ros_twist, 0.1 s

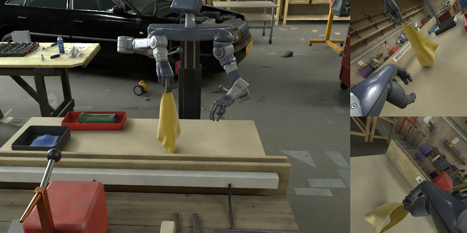R 643 -97 1148, 0 0 -100, 94 34 0, 0, tips 14 40 125, 23 49 125, 4 51 126, -10 43 56, -22 42 51. L 552 143 953, 29 -28 -91, -66 63 -41, 30, tips 15 -24 124, 24 -69 125, 6 -69 125, -10 -40 66, -22 -39 60. Base. Camera 2216 21 1744, -90 -5 -43, -5 100 -1

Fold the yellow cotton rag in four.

right_twist: {linear: {x: 0.000, y: 0.000, z: 0.000}, angular: {x: 0.00, y: 0.00, z: 0.00}}
right_gripper: {position: 0.000}
right_thumb: {thumb_x: 0.000, thumb_y: 0.000, thumb_z: 0.000}
right_index: {index_x: 0.000, index_y: 0.000, index_z: 0.000}
right_middle: {middle_x: 0.000, middle_y: 0.000, middle_z: 0.000}
right_ring: {ring_x: 0.000, ring_y: 0.000, ring_z: 0.000}
right_little: {little_x: 0.000, little_y: 0.000, little_z: 0.000}
left_twist: {linear: {x: 0.000, y: 0.000, z: 0.000}, angular: {x: 0.00, y: 0.00, z: 0.00}}
left_gripper: {position: 0.030}
left_thumb: {thumb_x: 0.000, thumb_y: 0.000, thumb_z: 0.000}
left_index: {index_x: 0.000, index_y: 0.000, index_z: 0.000}
left_middle: {middle_x: 0.000, middle_y: 0.000, middle_z: 0.000}
left_ring: {ring_x: 0.000, ring_y: 0.000, ring_z: 0.000}
left_little: {little_x: 0.000, little_y: 0.000, little_z: 0.000}
cmd_vel: {linear: {x: 0.000, y: 0.000}, angular: {z: 0.00}}
